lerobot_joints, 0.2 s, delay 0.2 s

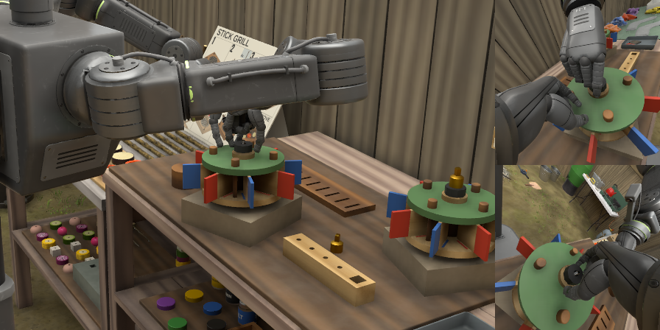R joints 98 35 -105 97 127 -56 -59, 464 -41 172, 1 -1 -100, -30 95 -1, 27, tips 13 12 104, 13 67 105, 5 37 63, -8 34 55, -18 33 50. L joints 105 39 -120 109 103 -24 26, 476 20 157, -28 -31 -91, -75 67 0, 9, tips 12 -24 105, 13 -54 105, 5 -37 63, -8 -34 56, -18 -33 50. Torso joints 713. Base. Camera -557 -1137 705, 64 68 -36, 74 -68 3
{"right_j1.pos": 98.5, "right_j2.pos": 34.9, "right_j3.pos": -105.4, "right_j4.pos": 97.3, "right_j5.pos": 126.6, "right_j6.pos": -56.1, "right_j7.pos": -59.1, "right_grip.pos": 34, "right_thumb_x.pos": 12.5, "right_thumb_y.pos": 11.8, "right_thumb_z.pos": 104.1, "right_index_x.pos": 13.1, "right_index_y.pos": 66.6, "right_index_z.pos": 105.1, "right_middle_x.pos": 5.5, "right_middle_y.pos": 36.6, "right_middle_z.pos": 62.6, "right_ring_x.pos": -8.0, "right_ring_y.pos": 33.6, "right_ring_z.pos": 55.3, "right_little_x.pos": -18.0, "right_little_y.pos": 32.8, "right_little_z.pos": 49.7, "left_j1.pos": 104.7, "left_j2.pos": 38.7, "left_j3.pos": -119.9, "left_j4.pos": 108.6, "left_j5.pos": 103.3, "left_j6.pos": -23.8, "left_j7.pos": 26.1, "left_grip.pos": 11, "left_thumb_x.pos": 12.5, "left_thumb_y.pos": -23.9, "left_thumb_z.pos": 104.6, "left_index_x.pos": 12.6, "left_index_y.pos": -54.1, "left_index_z.pos": 105.3, "left_middle_x.pos": 5.2, "left_middle_y.pos": -36.9, "left_middle_z.pos": 62.6, "left_ring_x.pos": -8.1, "left_ring_y.pos": -33.7, "left_ring_z.pos": 55.7, "left_little_x.pos": -18.1, "left_little_y.pos": -32.9, "left_little_z.pos": 50.5, "t1.pos": 713.4, "forward.pos": 0.0, "left.pos": 0.0, "turn_left.pos": 0.0}

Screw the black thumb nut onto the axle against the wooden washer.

{"right_j1.pos": 94.8, "right_j2.pos": 27.2, "right_j3.pos": -101.5, "right_j4.pos": 84.9, "right_j5.pos": 132.6, "right_j6.pos": -75.7, "right_j7.pos": -86.2, "right_grip.pos": 34, "right_thumb_x.pos": 12.1, "right_thumb_y.pos": 12.3, "right_thumb_z.pos": 104.2, "right_index_x.pos": 13.1, "right_index_y.pos": 66.3, "right_index_z.pos": 105.1, "right_middle_x.pos": 5.5, "right_middle_y.pos": 36.6, "right_middle_z.pos": 62.7, "right_ring_x.pos": -8.0, "right_ring_y.pos": 33.6, "right_ring_z.pos": 55.4, "right_little_x.pos": -17.8, "right_little_y.pos": 32.9, "right_little_z.pos": 49.8, "left_j1.pos": 104.5, "left_j2.pos": 38.6, "left_j3.pos": -120.1, "left_j4.pos": 108.6, "left_j5.pos": 103.0, "left_j6.pos": -23.5, "left_j7.pos": 26.3, "left_grip.pos": 12, "left_thumb_x.pos": 12.2, "left_thumb_y.pos": -24.1, "left_thumb_z.pos": 104.6, "left_index_x.pos": 12.6, "left_index_y.pos": -54.9, "left_index_z.pos": 105.7, "left_middle_x.pos": 5.1, "left_middle_y.pos": -36.8, "left_middle_z.pos": 62.2, "left_ring_x.pos": -8.2, "left_ring_y.pos": -34.1, "left_ring_z.pos": 55.8, "left_little_x.pos": -17.9, "left_little_y.pos": -32.5, "left_little_z.pos": 50.3, "t1.pos": 714.6, "forward.pos": 0.0, "left.pos": -0.1, "turn_left.pos": 0.0}
